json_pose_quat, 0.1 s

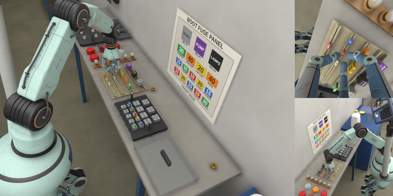R 414 362 937, 1 0 -100, 100 -2 1, 20, tips 0 -18 147, 15 9 146, -16 9 147. Base. Camera 61 -675 1753, 37 63 -69, 89 -44 7
{"arm": {"position": [0.414, 0.362, 0.937], "rotation": [0.003, 0.712, 0.702, 0.002], "gripper": 0.020, "thumb": [0.000, -0.018, 0.147], "index": [0.015, 0.009, 0.146], "middle": [-0.016, 0.009, 0.147]}, "base": [0.000, 0.000, 0.000]}

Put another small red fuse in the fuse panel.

{"arm": {"position": [0.415, 0.363, 0.933], "rotation": [0.002, 0.712, 0.702, 0.005], "index": [0.015, 0.008, 0.146]}}
